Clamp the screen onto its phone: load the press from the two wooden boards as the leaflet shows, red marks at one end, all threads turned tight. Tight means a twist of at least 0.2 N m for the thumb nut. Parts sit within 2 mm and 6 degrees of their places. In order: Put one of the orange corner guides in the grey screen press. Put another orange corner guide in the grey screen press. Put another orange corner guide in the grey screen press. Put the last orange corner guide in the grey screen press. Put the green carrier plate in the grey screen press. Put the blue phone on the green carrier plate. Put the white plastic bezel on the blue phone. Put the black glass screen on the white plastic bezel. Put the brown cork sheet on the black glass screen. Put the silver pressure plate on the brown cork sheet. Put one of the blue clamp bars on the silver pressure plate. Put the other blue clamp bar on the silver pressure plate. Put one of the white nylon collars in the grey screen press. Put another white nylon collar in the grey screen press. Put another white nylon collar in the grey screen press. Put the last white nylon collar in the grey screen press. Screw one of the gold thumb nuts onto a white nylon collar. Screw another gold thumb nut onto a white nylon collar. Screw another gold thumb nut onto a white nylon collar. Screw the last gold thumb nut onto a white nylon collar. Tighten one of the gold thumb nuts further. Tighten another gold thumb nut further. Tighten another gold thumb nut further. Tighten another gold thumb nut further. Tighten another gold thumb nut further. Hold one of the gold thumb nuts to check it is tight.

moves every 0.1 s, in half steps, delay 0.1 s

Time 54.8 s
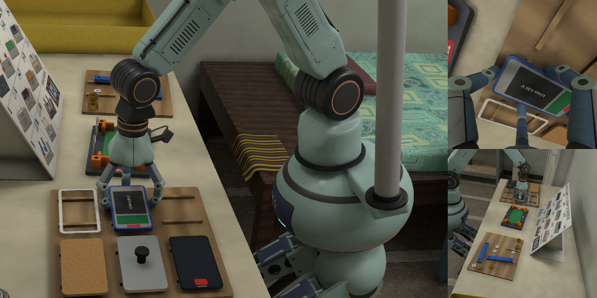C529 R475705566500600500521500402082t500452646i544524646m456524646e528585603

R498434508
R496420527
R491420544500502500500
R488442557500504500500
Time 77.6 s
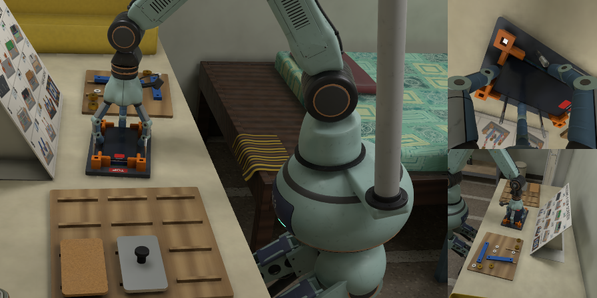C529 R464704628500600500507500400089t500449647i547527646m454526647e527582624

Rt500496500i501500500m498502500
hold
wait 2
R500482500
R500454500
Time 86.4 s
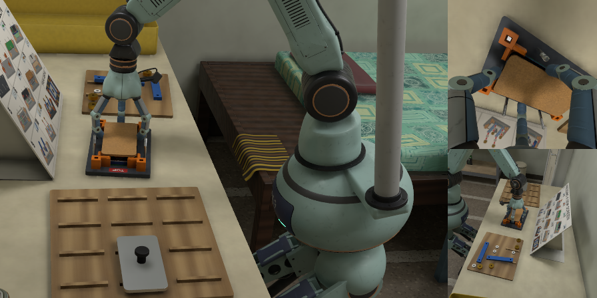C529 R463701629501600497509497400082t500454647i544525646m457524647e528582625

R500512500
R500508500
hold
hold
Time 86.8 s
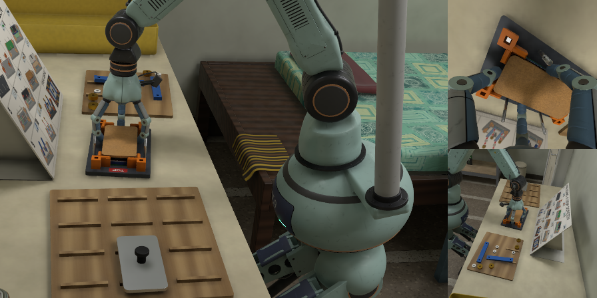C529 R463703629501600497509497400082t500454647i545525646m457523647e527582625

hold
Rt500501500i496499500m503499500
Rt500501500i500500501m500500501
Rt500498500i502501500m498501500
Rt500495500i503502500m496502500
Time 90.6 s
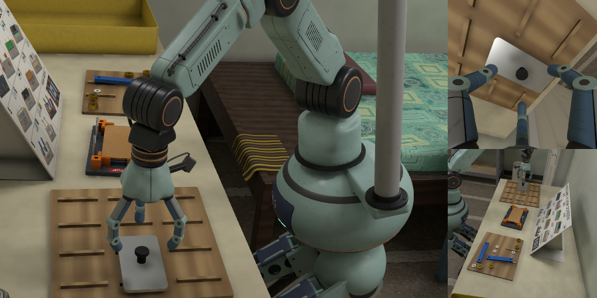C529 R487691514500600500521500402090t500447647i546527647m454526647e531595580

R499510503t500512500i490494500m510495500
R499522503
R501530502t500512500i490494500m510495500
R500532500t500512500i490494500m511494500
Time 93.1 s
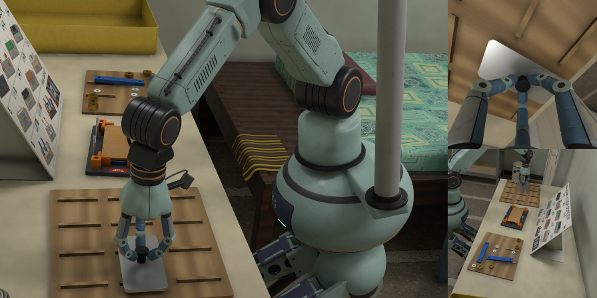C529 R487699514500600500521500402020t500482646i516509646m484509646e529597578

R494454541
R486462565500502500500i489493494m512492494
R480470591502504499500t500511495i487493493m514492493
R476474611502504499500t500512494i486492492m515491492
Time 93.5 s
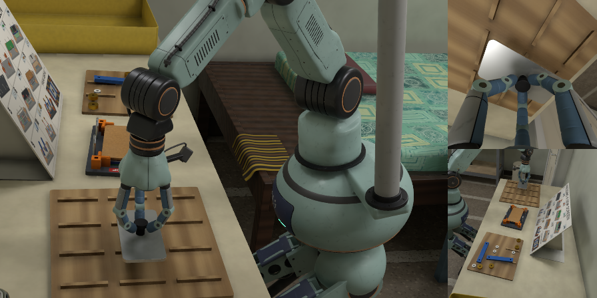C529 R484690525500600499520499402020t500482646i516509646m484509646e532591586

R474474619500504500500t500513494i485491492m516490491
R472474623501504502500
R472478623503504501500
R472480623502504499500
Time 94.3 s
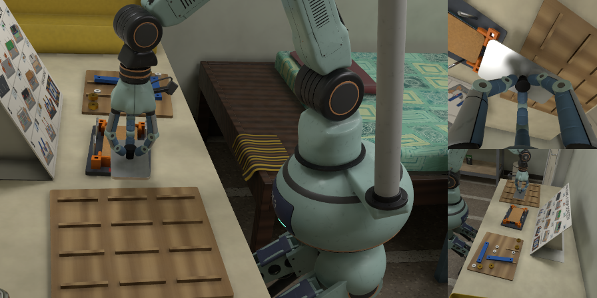C529 R473682578500600499513499401020t500483646i516509646m484509646e540577613

R473496624503504501500
R474498622502504499500
R474500612502504499500
R477504598503504501500
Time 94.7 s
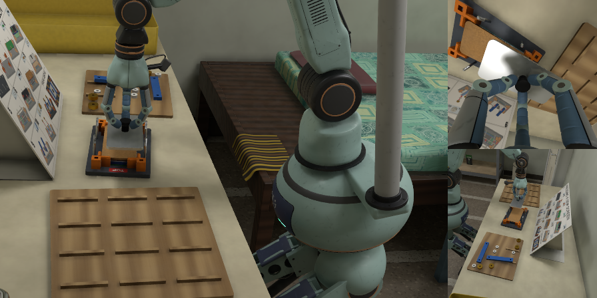C529 R467681605500600499510499401020t500483646i516509646m484509646e541575619

R483518572503504501500
R491534547
R494550523
R497554507
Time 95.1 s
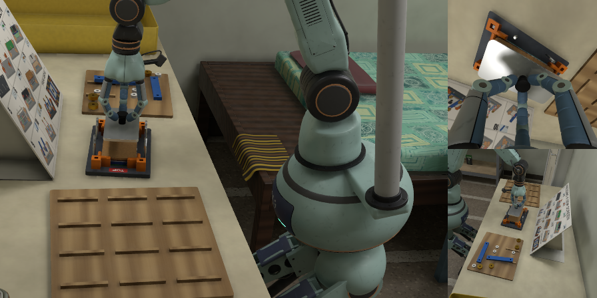C529 R465687619500600499508499400020t500483646i516509646m484509646e538576622

R498536501
hold
hold
hold
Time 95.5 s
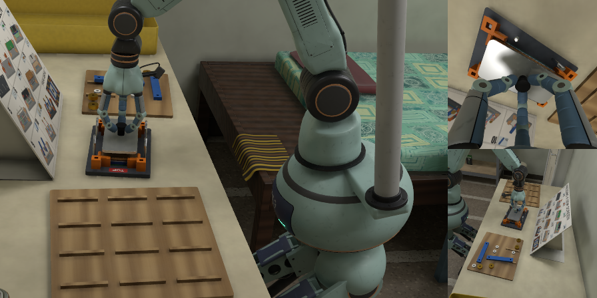C529 R464693619500600500508500400020t500483646i516509646m484509646e534578622

R500508500
R500516500500502500500
R500514500
R500510500
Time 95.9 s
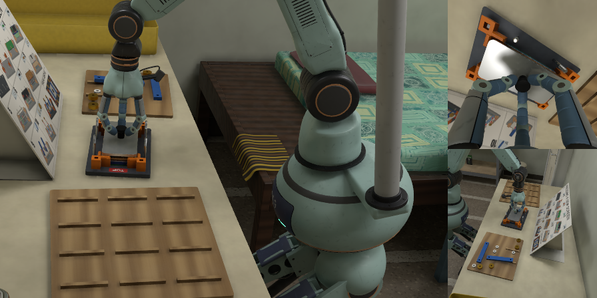C529 R464695619500600500507500400020t500483646i516509646m484509646e533579622

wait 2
Rt500512495i485492492m515490492
R500502500t500506498i493496497m507495497
Rt500499500i501500500m500501500
Rt500498500i502501500m498501500
Rt500496500i504502500m496502500
Rt500489500i510506500m491505500
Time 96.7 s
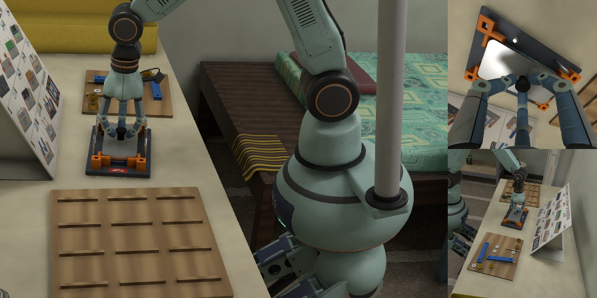C529 R464696619500600500507500400024t500481647i517510646m483510647e532579622

Rt500489500m491505500
Rt500493500i506503500m494503500
Ri502501500
hold
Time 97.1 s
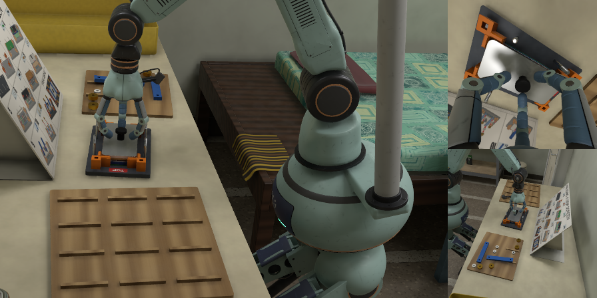C529 R464696619500600500507500400044t500470647i526515646m474515647e532579622

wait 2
R500498500
R498482501
R499456503
R499448513
R497456528
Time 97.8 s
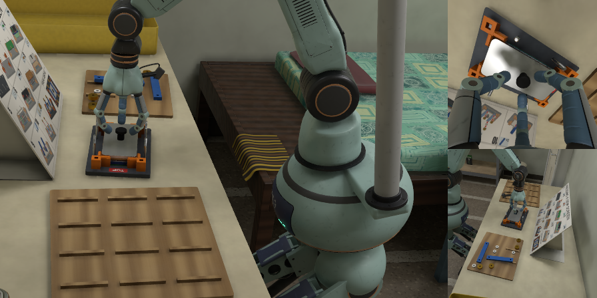C529 R464692620500600500507500400045t500470647i527515646m474515647e535578622

R491472554501500502500
R486488582
R484498605501500502500
R485504617502500503500
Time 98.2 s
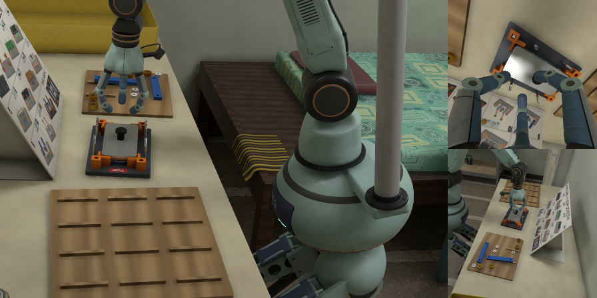C529 R462685631499600500507500400045t500470647i527515646m474515647e537577625

R483506625
R484510622502502503500
R482512623
R481514622502500503500
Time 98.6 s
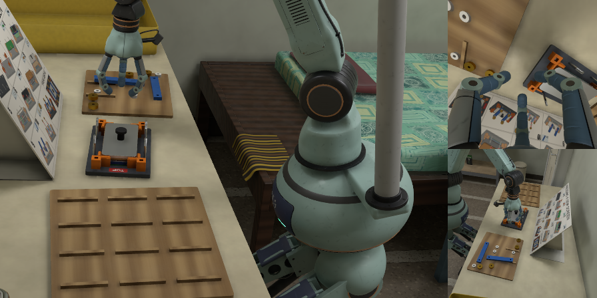C529 R459686658497600500507500400045t500470647i527515646m474515647e531580632

R482518623503500505500
R482520623
R483522621502500503500
R482522616503502505500
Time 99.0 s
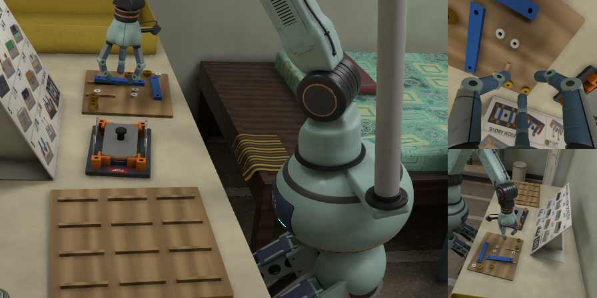C529 R455690685495600501507501400045t500470647i527515646m474515647e524586644

R485522599
R490526577
R491520544
R497508517
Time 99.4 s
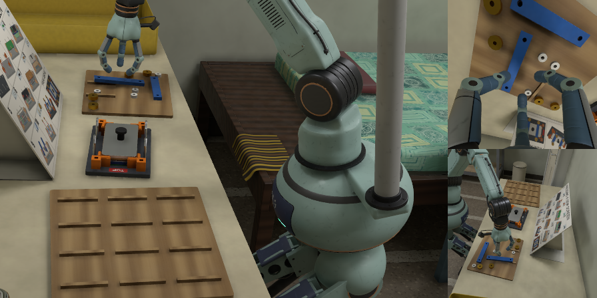C529 R452695707493600501506502400045t500470647i527515646m474515647e518595657

hold
R499500498501500502500
hold
hold
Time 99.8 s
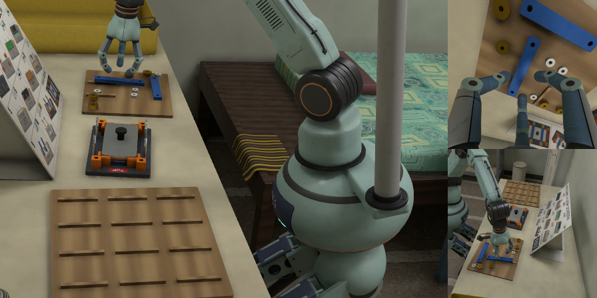C529 R451696709492600502506502400045t500470647i527515646m474515647e517596658

R502504499498494501500
R503510501494486502500
R504512502489482502500
R503512505489480502500
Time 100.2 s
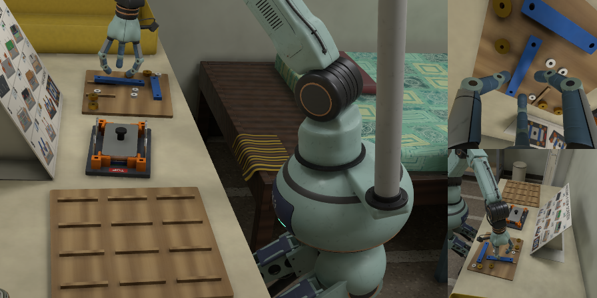C529 R452697709491600500511501401045t500470647i527515646m474515647e517597659

R504520502491486501500
R502530499496494501500
R500530500
R500526500
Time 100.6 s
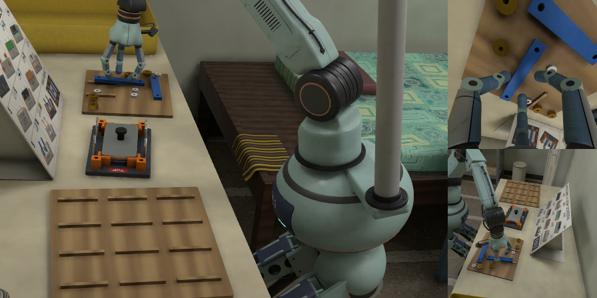C529 R452701709490599493521495402045t500470647i527515646m474515647e516599662

R500516500
R500506500
hold
R500500500
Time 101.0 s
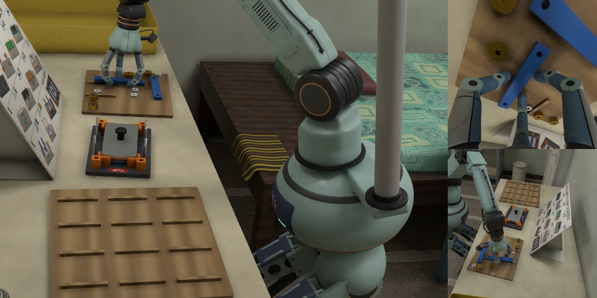C529 R452705709490599493521495402045t500470647i527515646m474515647e515601663

Rt500502500m501500500
Rt500505500i496498500m504498500
Rt500505500
Rt500505500m504498500
Rt500505500i496498500m504498500
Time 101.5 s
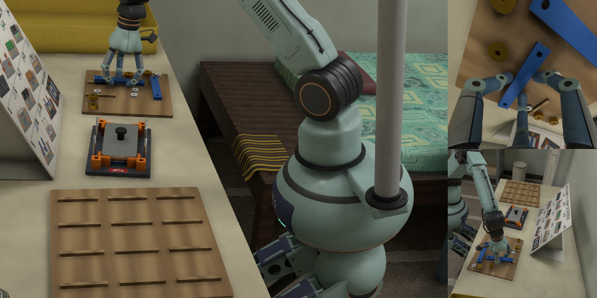C529 R452705709490599493521495402037t500474647i524514646m477513647e515601663

Rt500505500m504498500
Rt500501500i496498500m504497500
Ri496497500m500499500
Rt500500499i496497500
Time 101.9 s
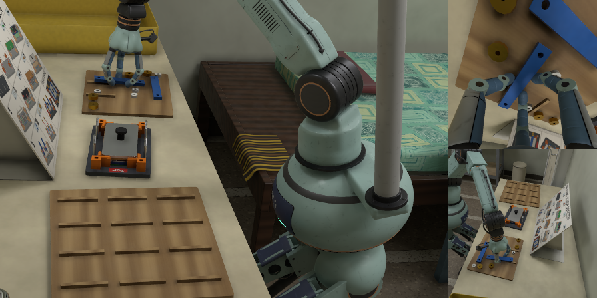C529 R452705709490599493521495402031t500476647i520513647m480512647e515601663

Ri496497500
Ri495496500m499500500
Rt500503499i498498499m503498499
Rt500507498i495496497m507496497
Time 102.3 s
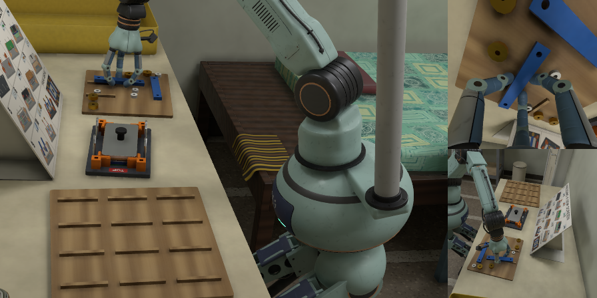C529 R452705709490599493521495402030t500476647i517511647m479512647e515601663

Ri496497497
Ri497496498m504497499
R500482500m501497499
R501456497
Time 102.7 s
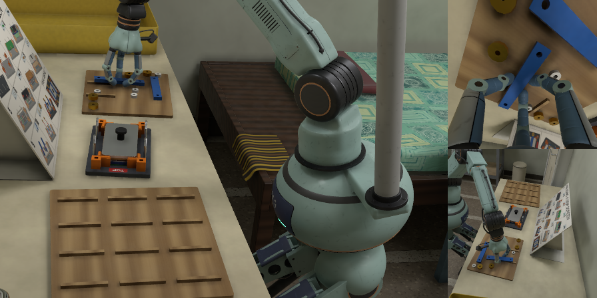C529 R452705709491599493521495402025t500477647i515511646m484511646e515601663

R503446486i498495498m500496499
R505454468
R508464441501502497500
R512474414502504496500
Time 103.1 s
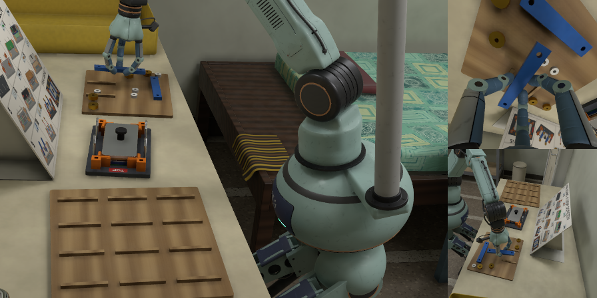C529 R453694704490599493521495402025t500476647i515510646m483511646e518596659

R514478396502504496500i497497499m503497499
R516480388501506494500
R516480381501506494500
R517482382501504494500
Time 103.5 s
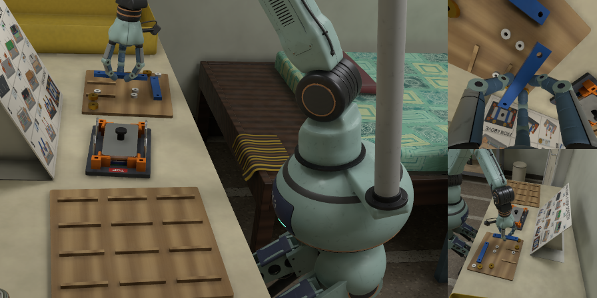C529 R456690681493600495516497401025t500476647i515511646m483511646e524586645

R517482382502504496500
R517484382502506496500
R516488381501506494500
R514492382501506494500i498495498
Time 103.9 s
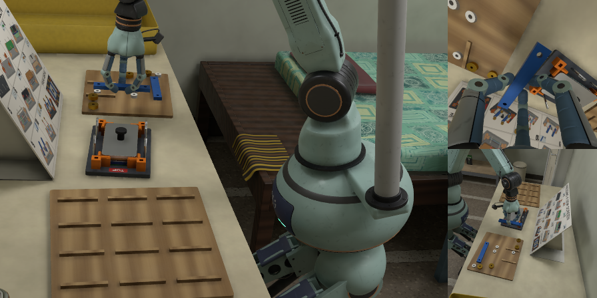C529 R460686655496600498512499401025t500476647i514511646m484511646e532579633

R514498389501504494500
R514502403501504497500
R509514431501504497500
R505530458
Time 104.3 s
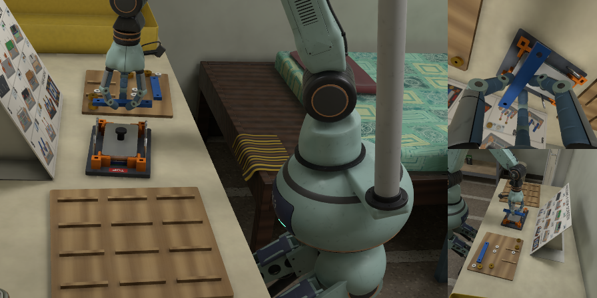C529 R463686632499600500509501400024t500476647i514510646m484511646e536577625

R501528480
R501512494
Ri498497499
hold
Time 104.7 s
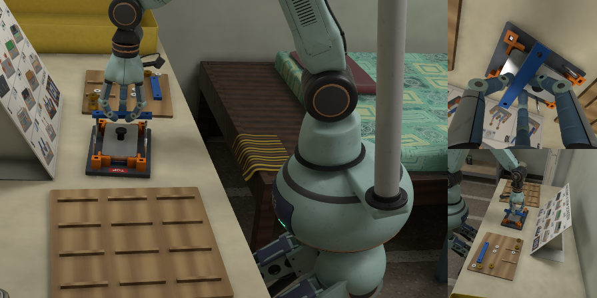C529 R464691628500600500508500400024t500476647i515510646m484511646e535578624

hold
R500502500499500503500
R501504497502502506500
R501506497502502506500
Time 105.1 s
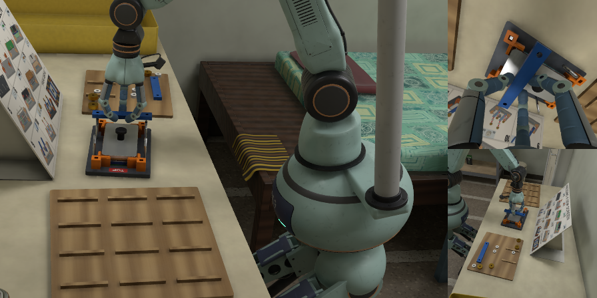C529 R464691628499600500508500400024t500476647i515511646m484511646e535578624

R500506500501500504500
R500510500
R500518500
R500522500
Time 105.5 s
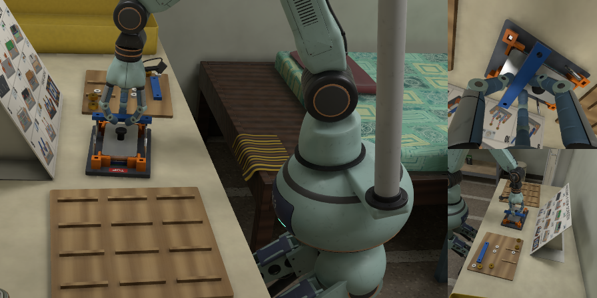C529 R464693628496600501508501400024t500476647i515511646m484511646e535578624

R500524500
R500520500
R500514500
R500508500
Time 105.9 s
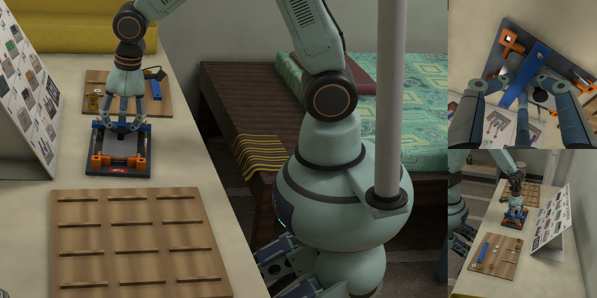C529 R463698628496600501508501400024t500476647i515511646m484511646e533579624

R500504500
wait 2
Rt500504499i498497499m502498499
Rt500501500i499499500m501499500
Rt500499500i501501500m499501500
Rt500496500i503502500m497501500
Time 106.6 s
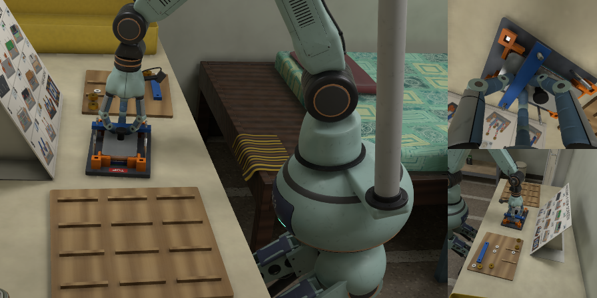C529 R463698628496600501508501400025t500476647i515511646m484511646e532579624

Rt500494500i507503500m494502500
Rt500491500i512505501m491504501
Rt500492500i513505501
Rt500494499i513505501m495502500
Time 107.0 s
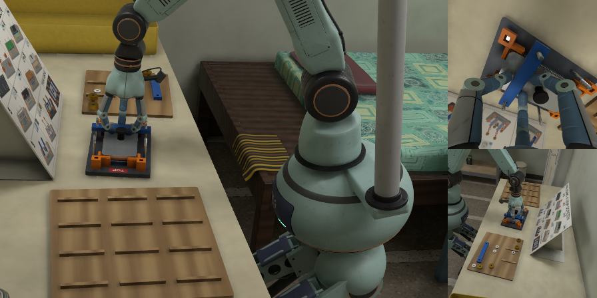C529 R463698628496600501508501400036t500471647i519513645m478513646e532579624

Rt500500499i511504501
Rt500503500i509503502m499500500
R503494501
R503466501i505502502
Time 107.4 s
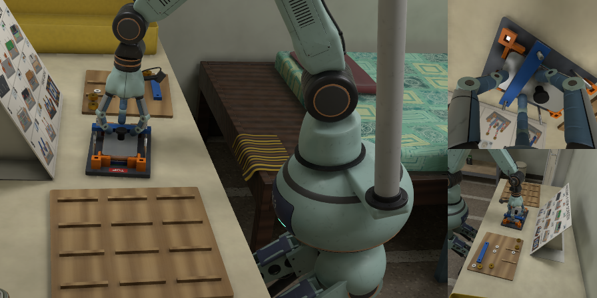C529 R463698628496600501508501400048t500467646i528516645m474515646e532579624

R501442504500502500500t500501500i499500501
R502440518500510500500i495498500
R505454540499522498500i494498499
R509476571499538498500
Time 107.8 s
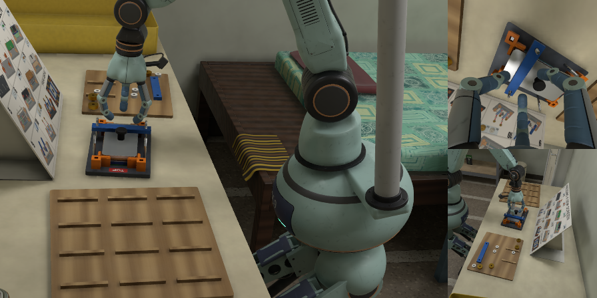C529 R464688630496600501504501400048t500469647i531517647m474515646e538576624

R512492600499554498500
R516502620497562499500
R518506633497570499500
R519512635499572498500
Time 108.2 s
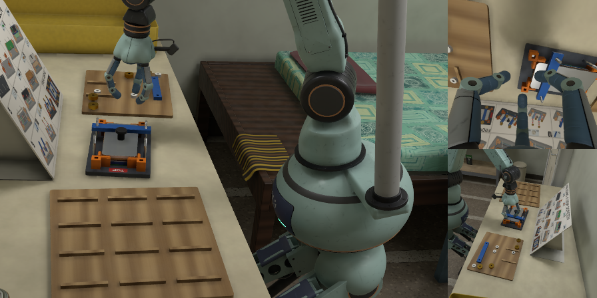C529 R467686650497600500467499405046t500469646i527516646m474515647e539576629

R521518634501572497500
R519522635501574497500
R519524632501572497500
R518526630501570497500
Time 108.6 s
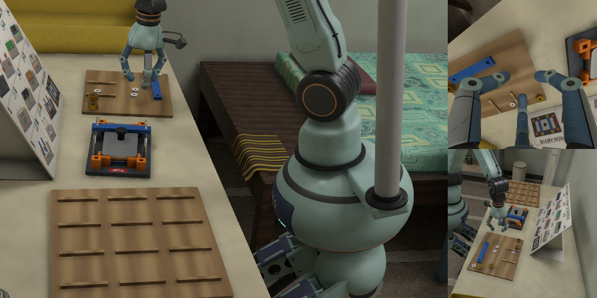C529 R471689679498600500423499437046t500469646i527516646m474515647e533579639

R517526621502564499500
R513530590502548499500
R508532562502534499500
R503520529
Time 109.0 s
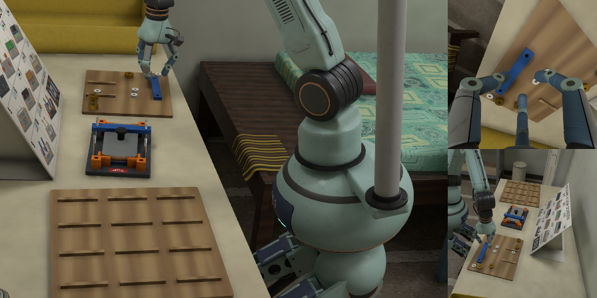C529 R475694704500600499402500478045t500469646i527516646m474515647e527586652

R502506506503504501500
hold
hold
R498526501500498500500
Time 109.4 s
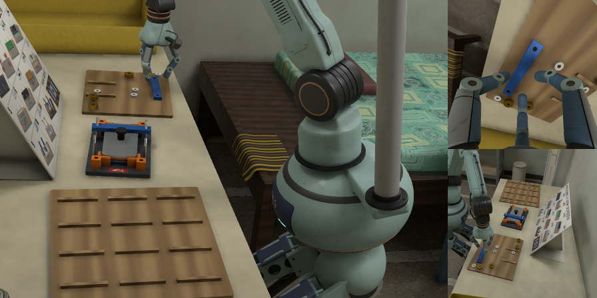C529 R475697708500600500401500485045t500469646i527516646m474515646e526588655

R500548500
R500544500
R500528500
R500512500
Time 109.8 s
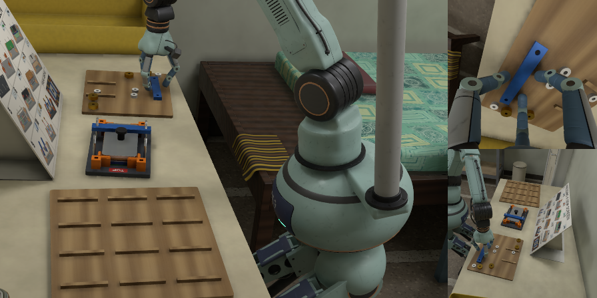C529 R475704708500600500401500485045t500469646i527516646m474515647e524590657

R500504500
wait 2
Rt500505500i497498500m504497500
hold
Rt500505500i497498500m504497500
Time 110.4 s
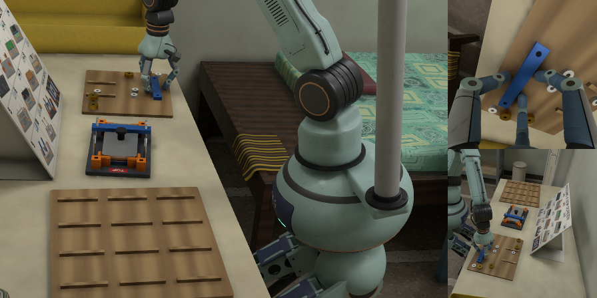C529 R475706708500600500401500485044t500470646i526515646m474515647e523591657

Rt500505500i497498500m504498500
Rt500505500i497498500m504498500
Rt500505500i497498500m504498500
Rt500499500i496498501m500499500
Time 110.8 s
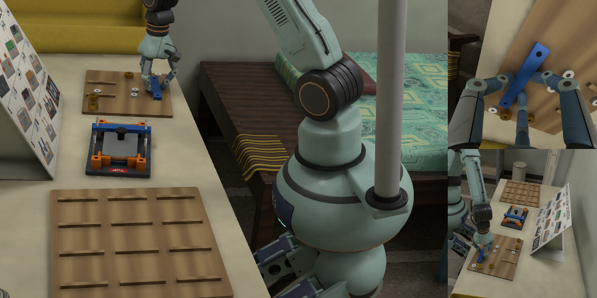C529 R475706708500600500401500485033t500476647i523513646m479512647e523591657

Rm499500500
Ri496497500
Ri495497500
Ri494497500
Rt500504499i497498499m504498499
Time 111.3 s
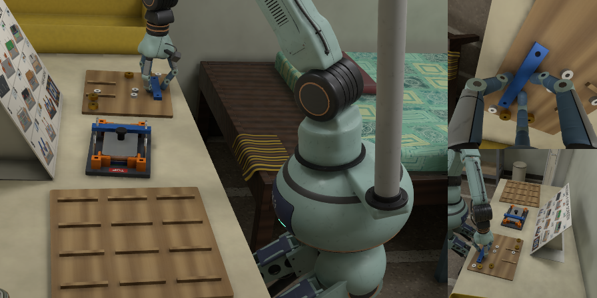C529 R475706707500600500401500485031t500475647i518511647m479512647e523591657

Rt500506498i495497497m507496497
Rt500506498i496497497
Rt500506498i496496498
Rm502497499
